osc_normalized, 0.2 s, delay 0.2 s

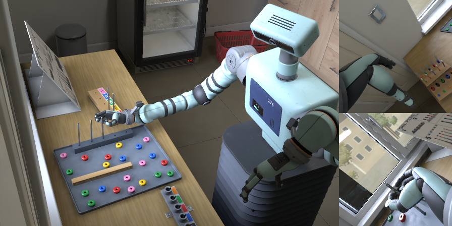R 607 -329 120, 76 64 14, 65 -76 0, 10, tips 14 23 91, 14 56 92, 5 36 62. L 404 389 426, 0 0 -100, -100 0 0, 81, tips 13 10 103, 18 -89 104, 3 -90 105. Base. Camera 889 870 1137, -34 -71 -62, -92 39 6

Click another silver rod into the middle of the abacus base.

[0.012, -0.002, 0.001, 0.000, 0.000, 0.000, 0.75, 0.000, 0.000, 0.000, 0.000, 0.000, 0.000, 0.000, 0.000, 0.000, 0.000, 0.000, 0.000, 0.000, 0.000, 0.000, -1.00, 0.000, 0.000, 0.000, 0.000, 0.000, 0.000, 0.000, 0.000, 0.000, 0.000, 0.000, 0.000]
